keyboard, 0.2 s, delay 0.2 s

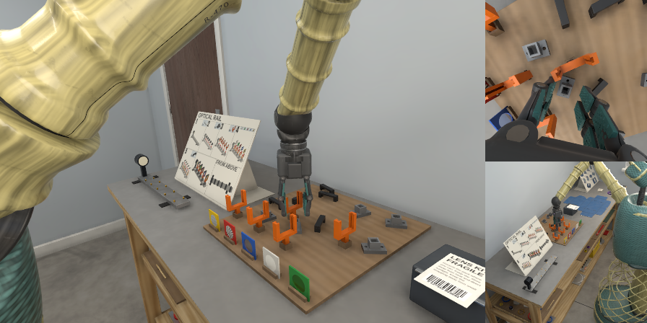R 107 349 704, -1 100 0, 99 1 -11, 44. Base. Camera 1284, -2 30 95, 100 8 0

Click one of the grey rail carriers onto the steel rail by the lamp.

> f10 s1
